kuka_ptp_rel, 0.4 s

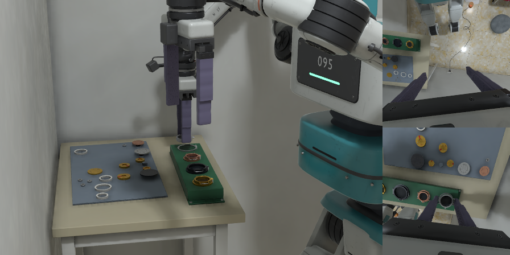R joints 21 127 -47 128 -72 54 25, 247 -471 871, 0 0 -100, -24 -97 0, 52. L joints 117 6 -88 73 -65 102 -110, 440 -16 1088, 0 0 -100, 0 100 0, 128. Torso joints 308. Base. Camera 902 1015 1414, -39 -87 -31, -91 42 -1

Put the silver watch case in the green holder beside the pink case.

R: PTP_REL {A1 0.45, A2 1.08, A3 -1.08, A4 1.17, A5 0.14, A6 -0.80, A7 1.36}
R: GRIP(47.7)
L: PTP_REL {A1 0.02, A2 0.05, A3 0.02, A4 0.10, A5 0.01, A6 -0.01, A7 0.05}
